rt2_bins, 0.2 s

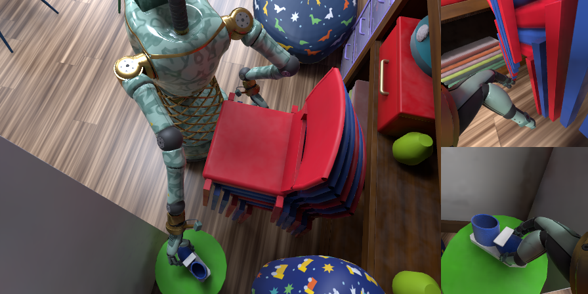R 564 -311 313, 50 21 -84, 31 -95 -5, 41, tips 13 13 105, 18 65 105, 4 69 106. L 222 213 235, 30 -39 -87, -79 -61 0, 81, tips 13 7 104, 18 -86 105, 3 -86 105. Camera 653 -228 1307, -34 20 -92, 52 86 0

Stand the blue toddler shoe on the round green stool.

0 129 128 126 128 127 127 175 128 128 128 128 128 128 128 128 128 128 128 128 128 128 128 1 128 128 128 128 128 128 128 128 128
